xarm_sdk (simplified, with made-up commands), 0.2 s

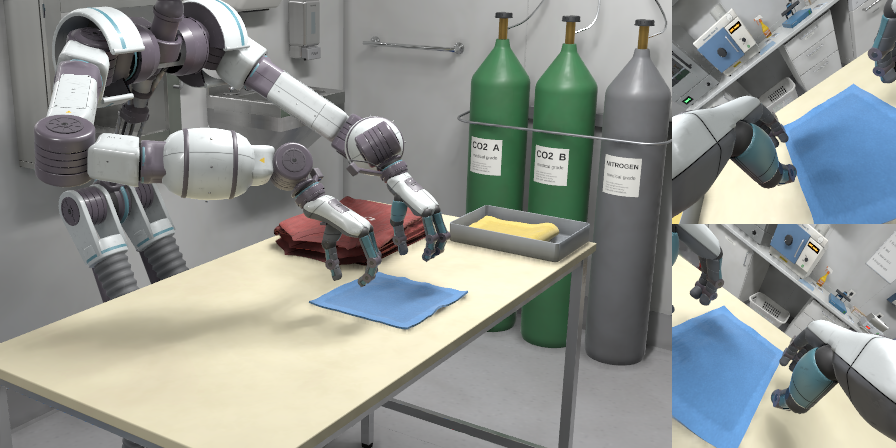R 822 -212 94, 6 1 -100, 99 11 7, 46, tips 21 25 153, 30 91 154, 6 92 154. L 838 16 87, 2 0 -100, -100 2 -2, 44, tips 22 -27 153, 30 -91 154, 6 -91 154. Base. Camera 1875 -1728 764, -56 78 -29, 81 58 0
right.set_servo_cartesian([821.7, -211.7, 94.2, 176.2, -0.2, 96.4])
right.set_gripper_position(331)
right.move_thumb(21.3, 24.8, 153.0)
right.move_index(30.0, 91.5, 154.3)
right.move_middle(5.7, 91.7, 154.2)
left.set_servo_cartesian([837.6, 16.4, 86.8, -179.0, 0.2, -91.0])
left.set_gripper_position(313)
left.move_thumb(21.5, -26.5, 153.2)
left.move_index(29.5, -90.6, 154.5)
left.move_middle(6.0, -91.0, 154.0)
base.move(0.0, 0.0, 0.0)

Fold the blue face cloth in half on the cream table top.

right.set_servo_cartesian([828.9, -201.7, 92.1, 177.1, 0.3, 93.4])
right.set_gripper_position(328)
right.move_thumb(21.4, 24.6, 153.0)
right.move_index(30.0, 91.8, 154.3)
right.move_middle(5.6, 92.5, 154.3)
left.set_servo_cartesian([837.5, 16.4, 86.9, -179.0, 0.2, -91.0])
left.set_gripper_position(329)
left.move_thumb(21.5, -25.2, 153.7)
left.move_index(29.6, -91.2, 155.0)
left.move_middle(6.0, -91.2, 154.5)
